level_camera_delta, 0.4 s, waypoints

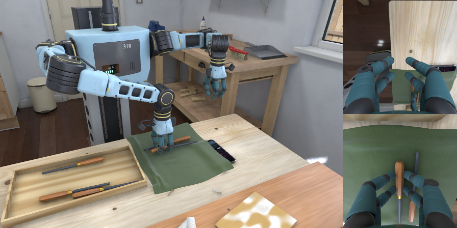R -29 541 745, -1 100 0, -42 0 91, 12, tips 19 -14 131, 19 14 131, -19 13 131, -19 -14 131. L 195 409 969, 0 100 0, 41 0 -91, 22, tips 19 19 131, 19 -19 131, -19 -19 131, -19 19 131. Base. Camera 561, 1 47 88, 100 -1 0

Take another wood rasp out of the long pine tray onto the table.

R500503500500500499488t500501499i500497499m500497499r500504499 L500500500500500500501t500500500i500500500m500500500r500500500 B500500500
